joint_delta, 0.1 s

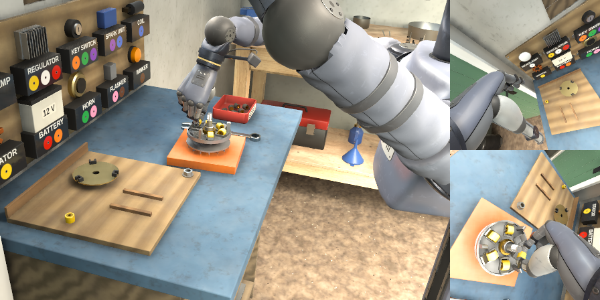R joints 92 45 -84 100 91 -73 -26, 548 -169 93, 13 -32 -94, 24 93 -28, 2, tips 15 34 124, 16 58 125, 6 45 63, -10 43 56, -22 42 51. L joints 125 20 -75 65 -100 104 -133, 579 119 443, 0 0 -100, -100 -9 0, 96, tips 15 12 123, 21 -106 124, 4 -106 125, -13 -107 122, -28 -104 102. Torso joints 602. Base. Camera 331 877 570, 12 -88 -46, -98 -17 6

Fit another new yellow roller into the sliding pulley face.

R493499498500493506501498t501512496i502489496m500500501r500499500l501500500 B500500500
